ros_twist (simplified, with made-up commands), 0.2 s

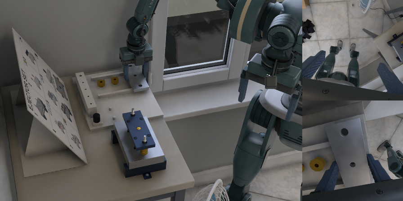R 80 -598 38, 0 -2 -100, -77 63 -1, 58. L 385 -35 389, 0 0 -100, 0 -100 0, 110. Base. Camera 1318 185 1171, -66 -38 -65, -53 85 4

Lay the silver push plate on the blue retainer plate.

right_twist: {linear: {x: 0.001, y: 0.001, z: 0.075}, angular: {x: 0.00, y: 0.00, z: 0.00}}
right_gripper: {position: 0.048}
left_twist: {linear: {x: 0.000, y: 0.000, z: 0.000}, angular: {x: 0.00, y: 0.00, z: 0.00}}
left_gripper: {position: 0.110}
cmd_vel: {linear: {x: 0.000, y: 0.000}, angular: {z: 0.00}}
